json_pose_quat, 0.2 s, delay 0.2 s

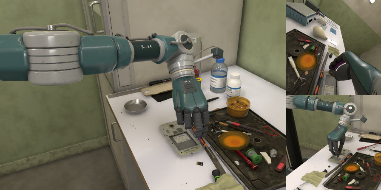R 666 -332 57, 3 -13 -99, -25 -96 12, 0, tips 15 41 124, 24 55 126, 6 53 125, -10 41 62, -21 40 56. Camera 398 -757 447, 26 83 -49, 94 -33 -8
{"arm": {"position": [0.666, -0.332, 0.057], "rotation": [0.063, 0.990, -0.125, 0.023], "gripper": 0.000, "thumb": [0.015, 0.041, 0.124], "index": [0.024, 0.055, 0.126], "middle": [0.006, 0.053, 0.125], "ring": [-0.010, 0.041, 0.062], "little": [-0.021, 0.040, 0.056]}}

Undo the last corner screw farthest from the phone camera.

{"arm": {"position": [0.663, -0.333, 0.054], "rotation": [0.060, 0.994, 0.087, 0.033], "thumb": [0.015, 0.045, 0.123], "index": [0.023, 0.051, 0.124], "middle": [0.006, 0.054, 0.125]}}
